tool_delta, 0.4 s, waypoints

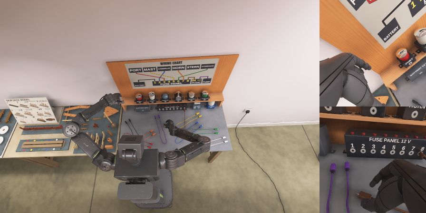R -36 1496 665, -54 82 20, 36 1 93, 15, tips 13 20 105, 13 58 105, 6 36 62, -9 34 55, -19 34 49. L -383 1107 696, 0 100 0, 1 0 -100, 60, tips 13 11 103, 13 -88 104, 5 -37 63, -8 -34 55, -18 -32 50. Base. Camera 1538, -6 87 50, 100 6 0

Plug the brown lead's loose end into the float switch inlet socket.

R486506525499500501501t500500500i500501500m500500500r500500500l500500499 L500500500500500500499t500500500i500499500m500500500r500500500l500500500 B500500500
